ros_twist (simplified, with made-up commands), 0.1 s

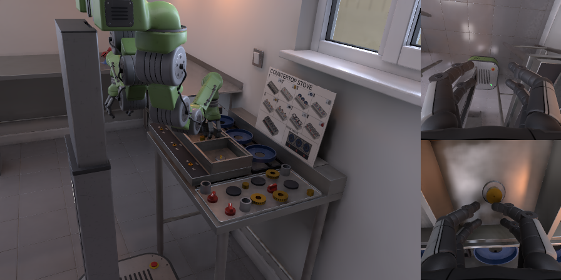R 440 176 71, 2 0 -100, 2 100 0, 19, tips 19 -26 147, 18 9 142, -18 26 147, -18 -26 147. L 92 452 121, 0 0 -100, 100 6 0, 60, tips 18 38 147, 18 -38 146, -18 -38 146, -18 38 146. Base. Camera -203 -1093 728, 41 80 -43, 90 -43 5

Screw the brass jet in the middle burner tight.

right_twist: {linear: {x: 0.002, y: -0.006, z: 0.004}, angular: {x: 0.00, y: 0.00, z: 0.00}}
right_gripper: {position: 0.066}
right_thumb: {thumb_x: 0.000, thumb_y: 0.010, thumb_z: -0.001}
right_index: {index_x: 0.000, index_y: 0.035, index_z: -0.008}
right_middle: {middle_x: 0.000, middle_y: -0.010, middle_z: 0.000}
right_ring: {ring_x: 0.000, ring_y: 0.000, ring_z: 0.000}
left_twist: {linear: {x: 0.000, y: -0.004, z: 0.002}, angular: {x: 0.00, y: 0.00, z: 0.00}}
left_gripper: {position: 0.060}
left_thumb: {thumb_x: 0.000, thumb_y: 0.000, thumb_z: 0.000}
left_index: {index_x: 0.000, index_y: 0.000, index_z: 0.000}
left_middle: {middle_x: 0.000, middle_y: 0.000, middle_z: 0.000}
left_ring: {ring_x: 0.000, ring_y: 0.000, ring_z: 0.000}
cmd_vel: {linear: {x: 0.000, y: 0.000}, angular: {z: 0.00}}
